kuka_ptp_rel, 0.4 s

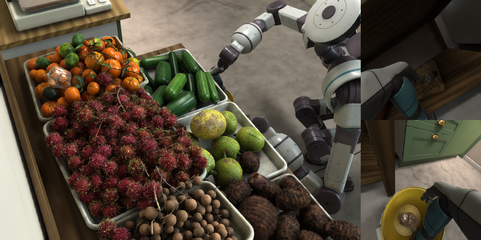R joints 86 69 -60 122 -136 75 -93, 681 -323 358, -18 23 -96, 83 -49 -27, 111, tips 22 -8 153, 30 123 154, 6 124 154. L joints 50 30 -31 133 -20 -92 61, 674 193 377, 26 10 -96, -87 -41 -28, 96, tips 21 0 153, 30 -116 155, 5 -117 155. Torso joints 14. Camera 879 1419 1907, 0 -70 -72, -100 0 0

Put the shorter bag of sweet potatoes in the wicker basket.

R: PTP_REL {A1 0.14, A2 0.22, A3 0.17, A4 0.50, A5 0.01, A6 0.29, A7 0.23}
R: GRIP(111.3)
L: PTP_REL {A1 -1.57, A2 -0.54, A3 -0.36, A4 2.41, A5 3.11, A6 -2.60, A7 -0.69}
